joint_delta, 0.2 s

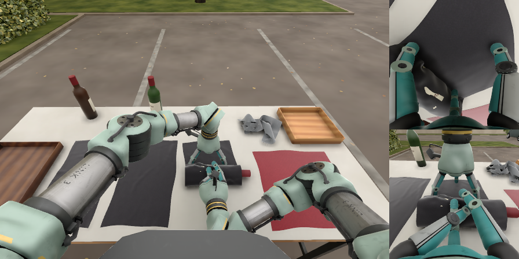R joints 57 19 -119 118 20 -135 -80, 473 -53 908, 97 6 -22, -6 -87 -49, 31, tips 0 34 130, 13 13 155, -16 9 154. L joints 75 -6 -101 48 -120 87 30, 563 -53 838, -1 0 -100, 100 -1 -1, 142, tips 0 82 147, 71 -38 147, -71 -39 147. Torso joints 434. Base. Head 0 45. Camera 107 -1 1471, 71 0 -71, 0 -100 0

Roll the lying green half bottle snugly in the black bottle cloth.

R495500500500500498500512t500500500i500500500m484510503 L500507499526494501527500t500500500i500496499m501499500 B500500500 E500500
